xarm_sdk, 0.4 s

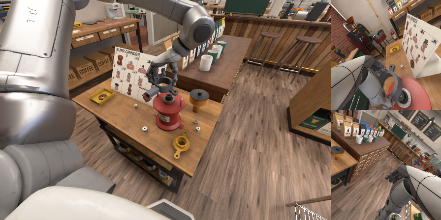R 407 -390 443, 0 0 -100, 100 0 0, 104, tips 9 -10 133, 25 112 135, 7 113 135, -11 113 131. L 534 228 262, -1 0 -100, 24 -97 0, 72, tips 11 -5 134, 25 -93 135, 6 -94 135, -11 -47 60. Base. Head 25 45. Camera 129 31 546, 64 30 -71, 42 -91 0
right.set_servo_cartesian([407.3, -390.5, 442.8, -179.8, -0.1, 90.0])
right.set_gripper_position(850)
right.move_thumb(8.8, -10.0, 133.1)
right.move_index(24.9, 112.2, 134.9)
right.move_middle(6.5, 112.7, 135.3)
right.move_ring(-11.4, 113.1, 131.4)
left.set_servo_cartesian([533.6, 227.9, 262.1, -179.9, 0.4, 14.2])
left.set_gripper_position(588)
left.move_thumb(11.1, -5.3, 134.3)
left.move_index(25.5, -92.6, 135.4)
left.move_middle(6.2, -93.7, 135.4)
left.move_ring(-10.7, -46.7, 60.3)
base.move(0.0, 0.0, 0.0)
head.move(24.8, 45.3)

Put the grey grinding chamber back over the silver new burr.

right.set_servo_cartesian([406.2, -388.7, 443.8, -179.9, -0.2, 90.1])
left.set_servo_cartesian([544.2, 204.9, 244.5, -180.1, 0.5, 24.6])
left.set_gripper_position(469)
left.move_thumb(12.1, -42.3, 129.3)
left.move_index(23.8, -74.2, 133.6)
left.move_middle(5.9, -75.3, 132.2)
left.move_ring(-10.7, -46.8, 60.3)
